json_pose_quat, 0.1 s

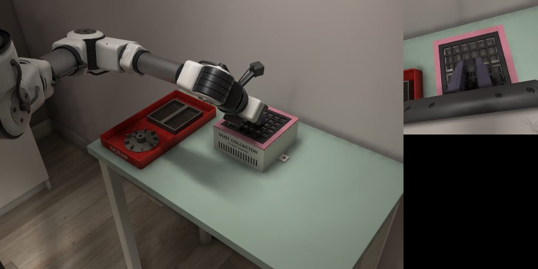R 766 -90 90, 67 12 -73, 17 -99 0, 20. Base. Camera 169 -662 674, 48 63 -61, 78 -63 -5
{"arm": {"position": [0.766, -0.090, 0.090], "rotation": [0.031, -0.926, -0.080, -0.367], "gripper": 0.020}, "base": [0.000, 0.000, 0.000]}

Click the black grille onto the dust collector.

{"arm": {"position": [0.766, -0.090, 0.091], "rotation": [0.032, -0.932, -0.080, -0.353], "gripper": 0.000}}
